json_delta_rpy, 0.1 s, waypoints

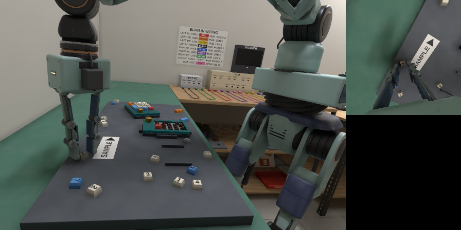R 695 -42 51, 0 1 -100, -94 -35 -1, 26. Camera 748 374 253, -52 -80 -29, -85 52 10

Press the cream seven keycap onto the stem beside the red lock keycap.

{"arm": {"position": {"x": 0.4, "y": -0.4, "z": -1.8}, "rotation": {"roll": 0.0, "pitch": -0.1, "yaw": 0.0}, "grip": 0.00}}
